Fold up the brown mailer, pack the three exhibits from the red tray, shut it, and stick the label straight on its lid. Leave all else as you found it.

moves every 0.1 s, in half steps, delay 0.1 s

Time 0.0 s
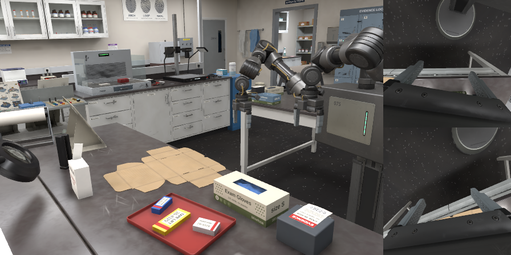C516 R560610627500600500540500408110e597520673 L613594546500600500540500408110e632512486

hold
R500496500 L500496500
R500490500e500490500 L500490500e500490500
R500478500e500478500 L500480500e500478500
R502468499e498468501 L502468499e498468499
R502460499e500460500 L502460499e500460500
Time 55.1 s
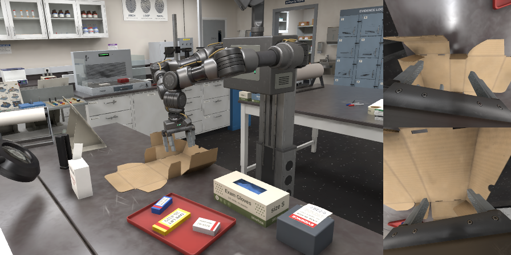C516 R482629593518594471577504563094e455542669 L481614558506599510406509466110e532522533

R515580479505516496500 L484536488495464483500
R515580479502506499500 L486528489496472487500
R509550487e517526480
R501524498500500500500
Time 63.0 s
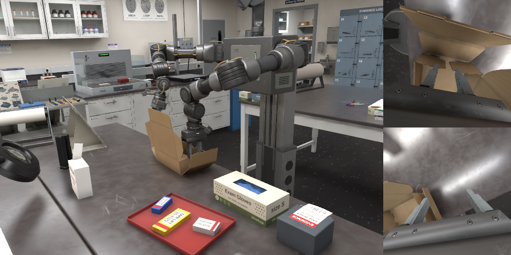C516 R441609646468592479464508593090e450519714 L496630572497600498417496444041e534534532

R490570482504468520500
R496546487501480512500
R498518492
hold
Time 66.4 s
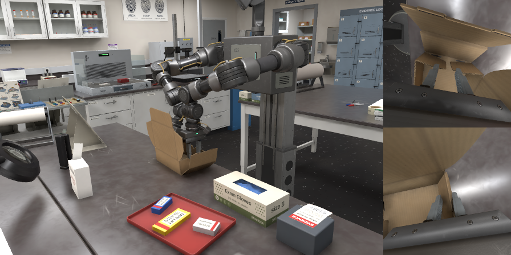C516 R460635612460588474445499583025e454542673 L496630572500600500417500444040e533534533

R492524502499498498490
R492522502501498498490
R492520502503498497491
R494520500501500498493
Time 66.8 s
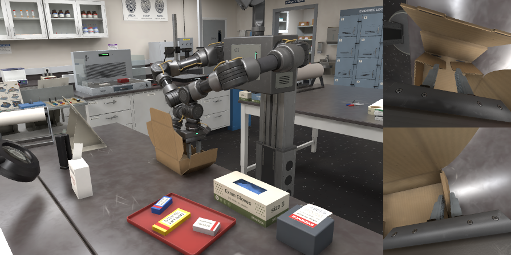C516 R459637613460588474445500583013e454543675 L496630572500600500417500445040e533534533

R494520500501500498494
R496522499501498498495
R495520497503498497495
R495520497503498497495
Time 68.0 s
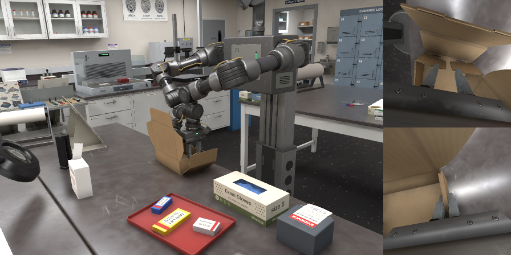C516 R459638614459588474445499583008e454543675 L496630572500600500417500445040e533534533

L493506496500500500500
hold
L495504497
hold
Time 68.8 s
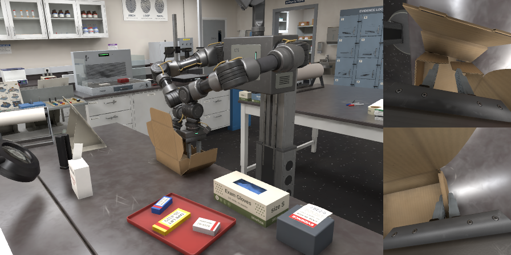C516 R459638614459588474445499583008e454543675 L496630572500600500417500445041e533534533

hold
hold
hold
R495520497501498498505 L495504497500500500514
hold
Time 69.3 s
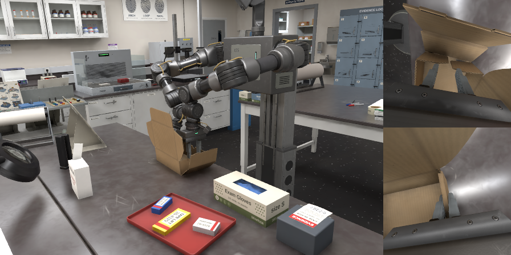C516 R459638614459588474445499583008e454543675 L496629572500600500417500444041e533534533

hold
hold
hold
hold
L494494495
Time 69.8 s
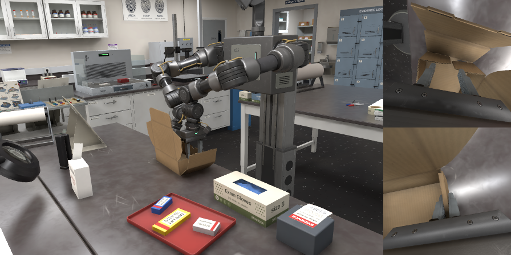C516 R459638614459588474445499584009e454544675 L496629573500600500417500445055e533534533

L495474491501500498500
L502452491499504498500
L510438493496514499500e503444489
R498518499 L517438493492524502500e496428495
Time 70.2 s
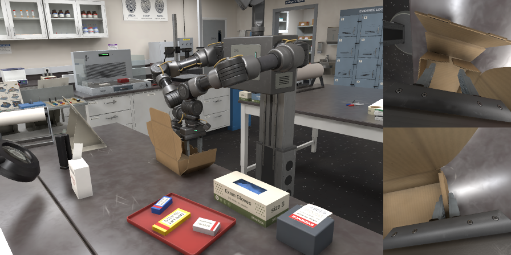C516 R459638614460588475445499584009e454544675 L496624571500600500416500445055e534530531

R498528499 L519444488488532501500e498424499
R498534499 L520452484488536501535
R498534499 L518456478488536501500e507442496
R498532499 L518460468488536501500e510434497
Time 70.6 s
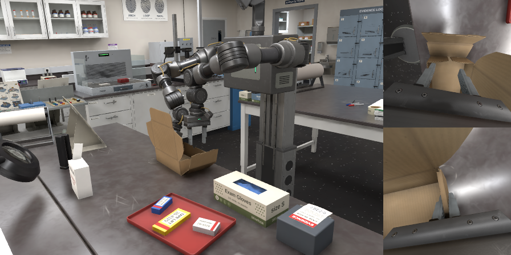C516 R459640614460588474445499583009e454545675 L501612570497600493407495464059e534516531

R498532501501498498500 L522464460486538502500e514440492
R498534501 L522470456488538501500e520456484
R498538501 L521480452488536501500e523470479
R498542501 L517490445488536501500e526478476
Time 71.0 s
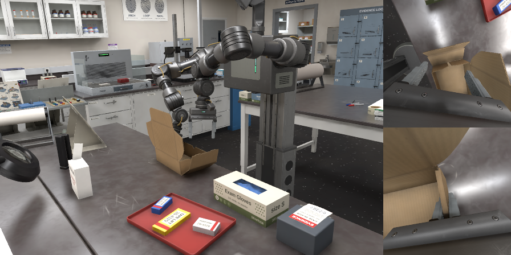C516 R459642613461588474445500583009e454546675 L506604563492599485401491490090e537505528

R498546499 L515496444488536501500
R496546499 L513500444488536501500
R496544499 L513502444486536502500
L513506444486536502500
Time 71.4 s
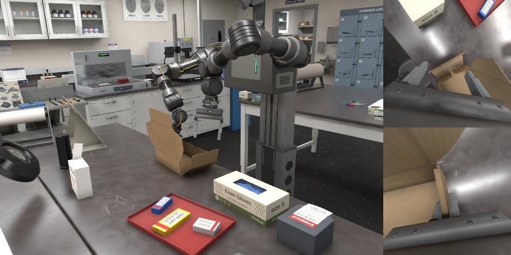C516 R459644614463590476445499584009e455547675 L511602552486597479402489517090e543501522

L511508445488536501500e540512459
R493536498 L507512446488536501500
R493528498 L507522446488536501500
R493522498 L501532456486536502500
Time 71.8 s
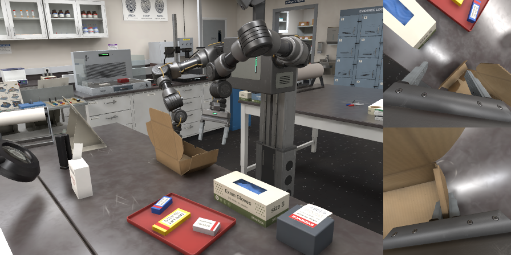C516 R459644614464590477445499584009e455547675 L515603541478594475410490543090e551503514

R493514498 L495544468486536502500
R493510498 L490552482486538502500
L488554493488536501500
L485554500488536503500e514560485
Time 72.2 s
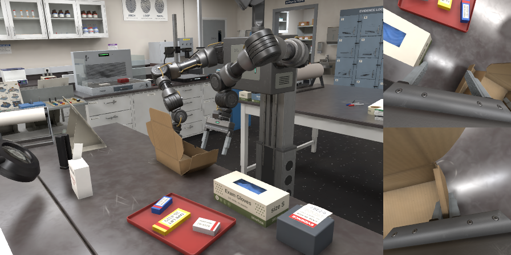C516 R459644614464590477445500583009e454547675 L515611534470591473424494565090e556511509

L484556503488536503500
R493510498 L488546501490530503500
L492524500494516502500
hold
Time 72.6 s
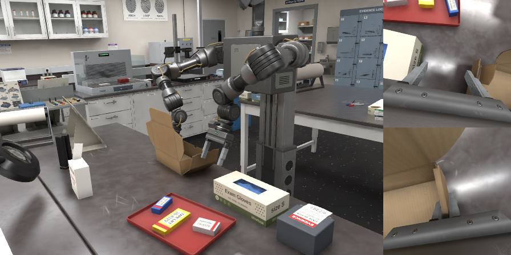C516 R459644614464590477445500583009e455546675 L512622534462589474442499582090e559522506

hold
hold
hold
hold
hold
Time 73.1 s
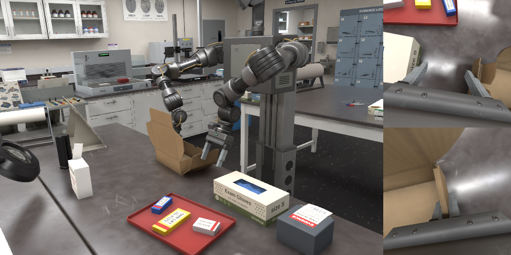C516 R459644614464590476444500583009e455546675 L512622534461588474444500583090e559523506

L496502501
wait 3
R493514498
R493518498
R493522498
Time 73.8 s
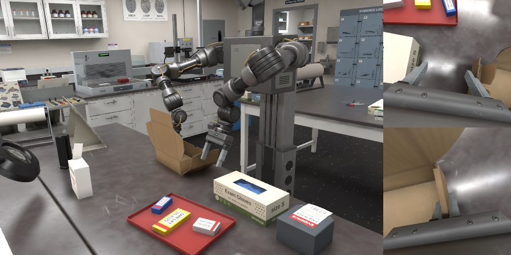C516 R459644614464590476444500583009e455546675 L512622535461588474444500583090e559523506

R493526498
R493530498
R493534498
R493538498
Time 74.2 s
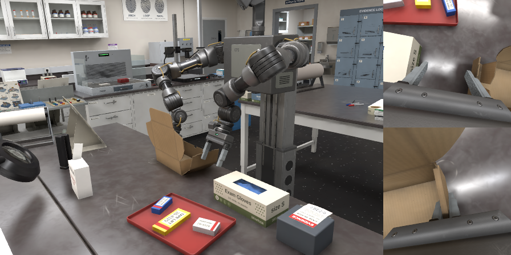C516 R459644614464590476444500583009e455547675 L512622535461588474444500583090e559523506

R493540498
hold
R493540498
hold
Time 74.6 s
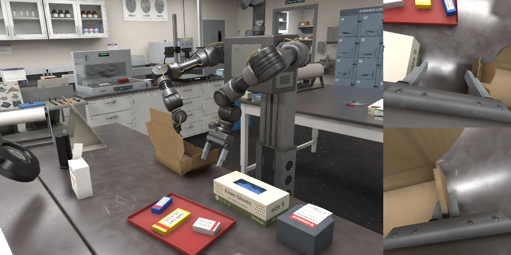C516 R459644614464590477445499583009e455547675 L512622535461588474444500583090e559523506

hold
R493532498
R493524498
R493516498
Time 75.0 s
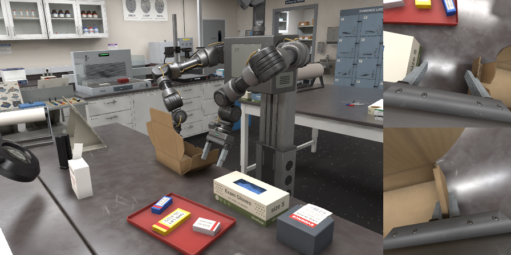C516 R459644614464590477444499583009e455547675 L512622535461588474444500583090e559523506

R493508498
hold
hold
R491508498
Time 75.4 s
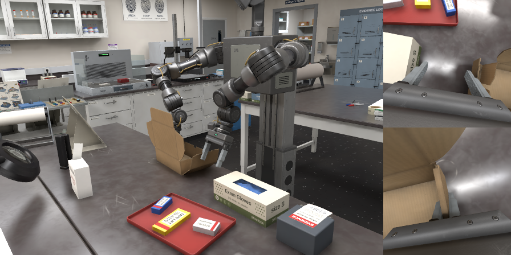C516 R459644614464590476444500583009e455547675 L512622535461588474444500583090e559523506

hold
hold
L485502519
L472498538
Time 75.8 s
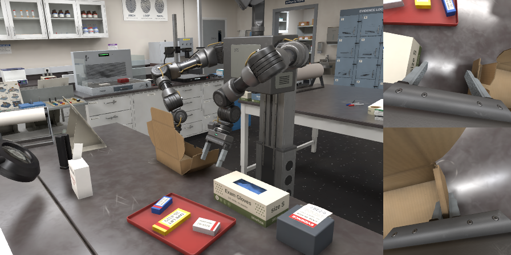C516 R459644614464590476444500583009e455547676 L512622535461588474444500583090e559523506

L462494553
L460490556
L459492558
L457496561
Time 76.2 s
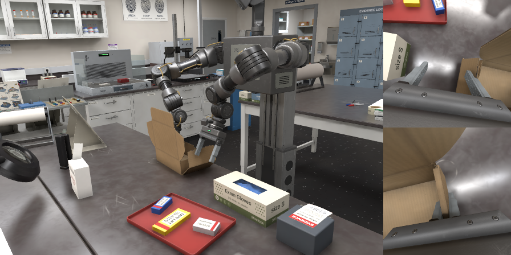C516 R459644614464590476444500583009e455547675 L505620545461588474444499583090e549522514

L456502561e442500563
L459508558499500498494
L463516553
L466522548500500500480
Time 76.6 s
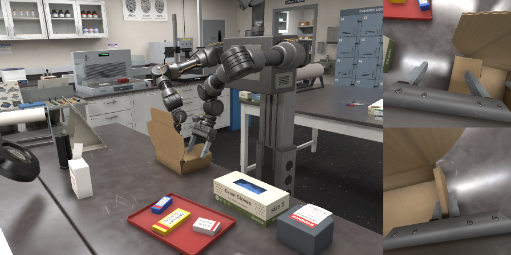C516 R459644614465590476444500583009e454547675 L496621557461588474444500583088e537522526

L472528540
L476532532500500500485
L481532527
L485528519499502498489
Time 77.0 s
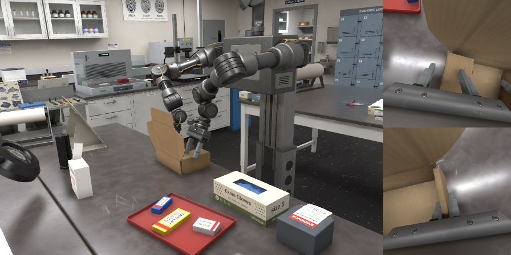C516 R459644614465590476444500583009e454547676 L491626565461588474444499583056e531528534

L488526514
L491526511500500500494
L494528508
L497528503500500500493
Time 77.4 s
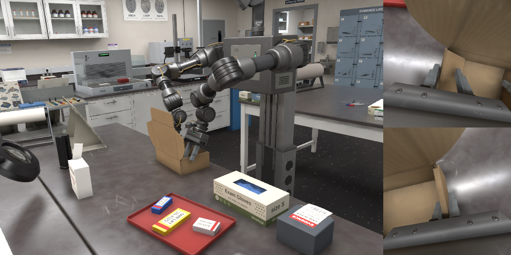C516 R459644614465590476444500583009e454547676 L489631568461588474444500583039e530532538

L499530498
L499530498502500499493
L501526496
L501522498502500499472
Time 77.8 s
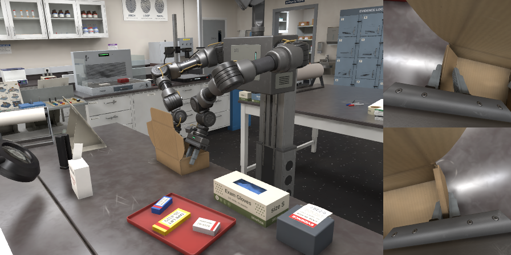C516 R459644614465591477444500583009e454547675 L490636568461588474444500583027e530536539

L503518495
L501518498
L499518498
L498516501
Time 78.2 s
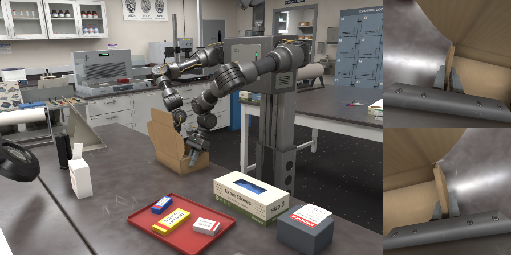C516 R459644614464591477444500583009e454547675 L491637566461588474444500583011e531538537

L496518501
L496518501
hold
L497518503
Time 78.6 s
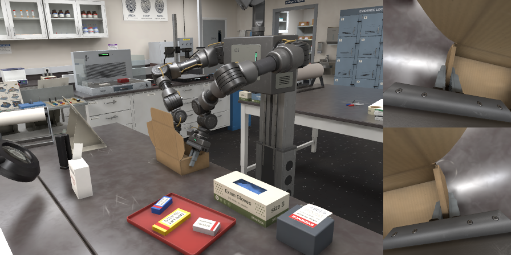C516 R459644614465591477444500583009e455547675 L491638566461588474444500583008e532538537

hold
L497518503
hold
hold
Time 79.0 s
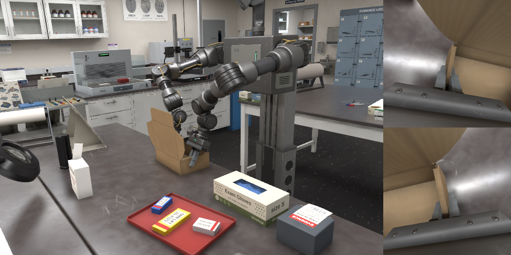C516 R459644614465591477444500583009e455547675 L491638566461588474444500583008e531538537

hold
hold
L497518503502500499505
hold
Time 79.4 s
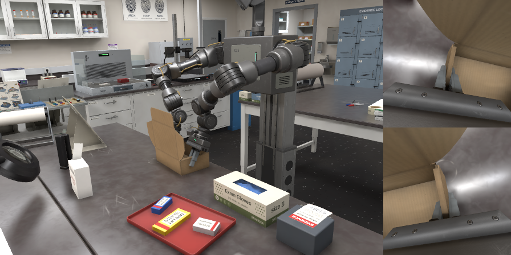C516 R459644614465591477444500583009e455547675 L491638566461588473444500583008e531538537

L497526503
L497534503e500516506
L497536503
L497536503
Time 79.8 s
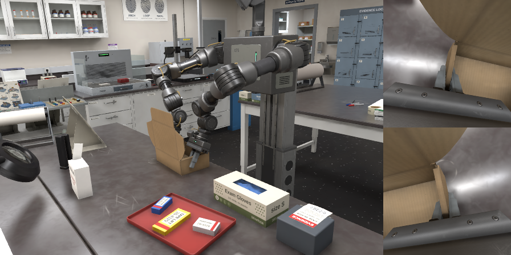C516 R459644614464590477444500583009e455547676 L491640566460588473444500583009e531539538

L497534503
R493508496495500510505 L499532502
L497536503
L496540501e510536499
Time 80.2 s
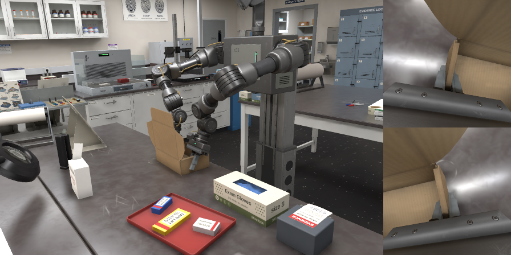C516 R459644614464590477445500583009e455547675 L491642566461589474444500583009e531540538

L496544501501500502505e515546495
L494544500e515548500
L494542500
L493538498495500510500
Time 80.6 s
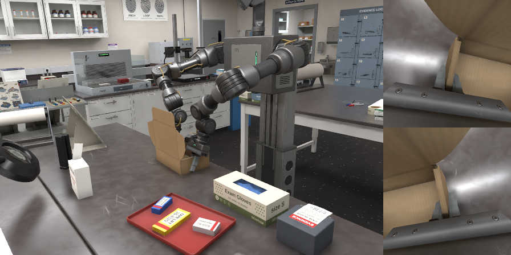C516 R459644614464590477445500583010e455547675 L491644566465591476444500583010e533543536

hold
hold
L491530498
L491522498
L491514498
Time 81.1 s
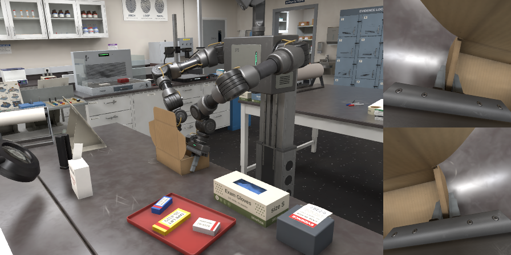C516 R459644614464590476445500583009e455547675 L491644566466591476444500583009e533544536

L491506498
L491504498
hold
hold
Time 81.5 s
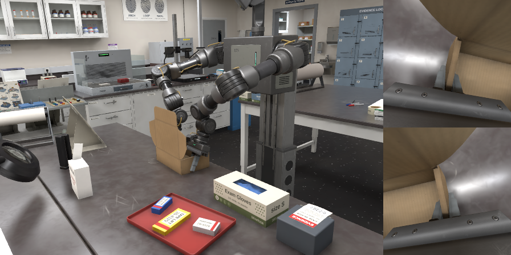C516 R459643614463590476445499583009e455547676 L491644566465591476444500583009e533544536

hold
R493508496495498506490 L491504498497500509490
R493504496495498506525 L491502498495500510525
hold
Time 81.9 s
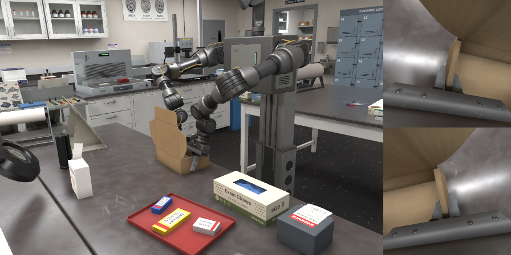C516 R459643614463590476445500583009e455547676 L491644566464590476444500583009e534544536

R493504496 L491502498496500507500
hold
hold
hold
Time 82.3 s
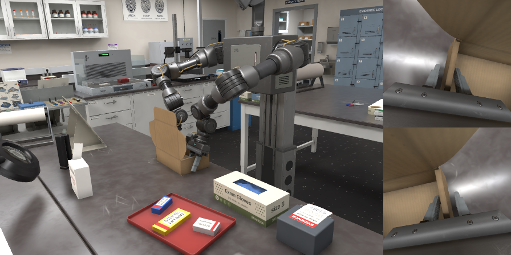C516 R459643614462589475444500583034e454547676 L491643566462589476445499583034e534543536

R496504501 L498502499
R504486505 L505486503
R514462511 L513462509
R524432516e490456495 L524432518
R532416522 L532416522
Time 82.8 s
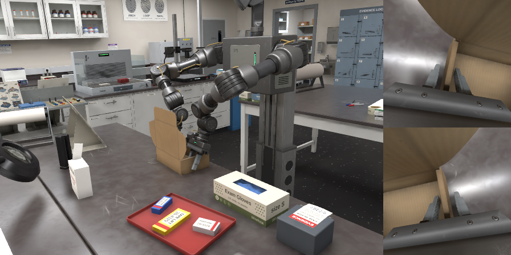C516 R460640614462589474444500583034e454545676 L492640567462589475444500583034e533542536

R531420520 L531420520e475426520
R522436518502502499500 L527436507498500501511e477422519
R505460525501512496500 L522460462
R493480531500522494500e494468502 L522482414
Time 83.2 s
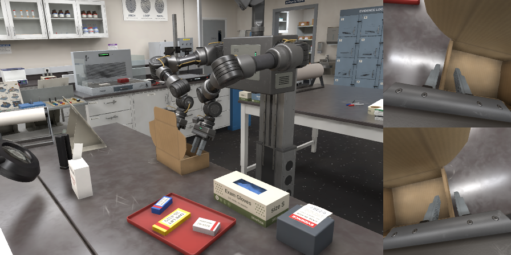C516 R466624619461588474444500583034e452534674 L498624571460588475445499583034e529528538

R490490528499530490500e496462499 L524490384
R495494518499534488500e499472496 L527492381502498499500
R497496518499538488500e499482496 L529492381502492499500
R497496520499538488500e499488498 L529490387503486497500
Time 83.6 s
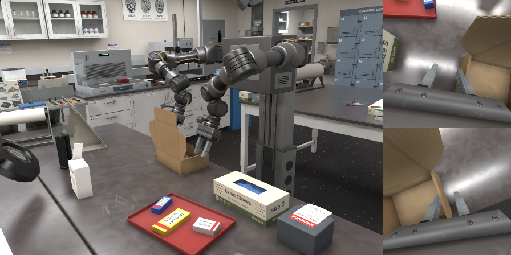C516 R464621624463590480461504592034e451528674 L502621551461588474444500583045e542523520

R496496520499536488500e499480496 L528490390505478496500
R496498520498536486500e498472499 L525490388507472496500
R497498518498536486500e501476502 L527492388507468496500
R496496514499536488500 L529490385509468495500
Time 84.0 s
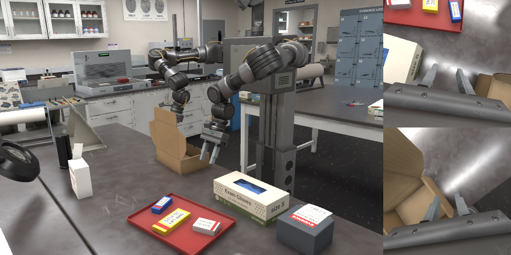C516 R464620628467593488487508599034e451524674 L509619528467590472433498574045e560520505

R498496515499536488500 L533492386509468495500
R496494516497538488500 L529490387507468496500
R497496518496538487500 L528490390507468494500e544490481
R497498518498536486500 L528490390507468494500e535490485
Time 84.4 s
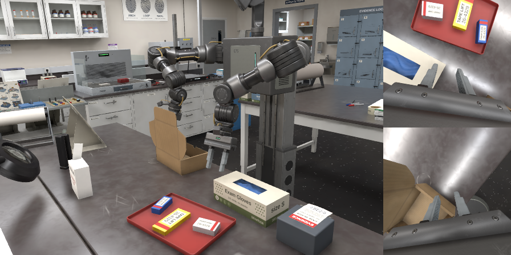C516 R463619631473596494514510599034e450522677 L515617504477593471418497557045e574518498

R497498518498536486500 L529490387507466496500e534492488
R499498517499536488500 L531494386509466495500e522500491
R498494515499536488500 L529492387509468495500e513498496
R498496515499536488500 L529490387507468494500
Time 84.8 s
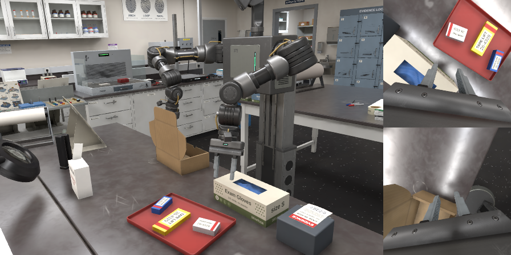C516 R462619635481598498540509591034e450521681 L520616481487595473407497536045e581517495

R498496515498536486500 L528490390507468494500
R496496516496538487500 L526488396507468496500
R496496516496538487500 L518492434503480497500
R499496517499536488500 L507498475
